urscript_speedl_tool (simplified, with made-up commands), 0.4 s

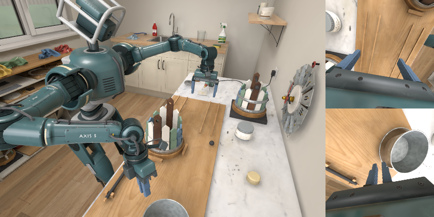R -48 523 359, 16 97 -19, 61 -24 -76, 13. L 224 445 887, 0 100 0, -93 0 36, 104. Base. Camera 1501, 1 53 85, 100 -2 0

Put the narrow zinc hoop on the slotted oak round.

right: speedl(in_tool([-0.002, 0.005, 0.037, 0.08, 0.00, 0.00]), a=5)
right: rq_move(226)
left: speedl(in_tool([0.000, 0.000, 0.000, 0.00, 0.00, 0.00]), a=5)
left: rq_move(14)
set_base([0.000, 0.000, 0.000])
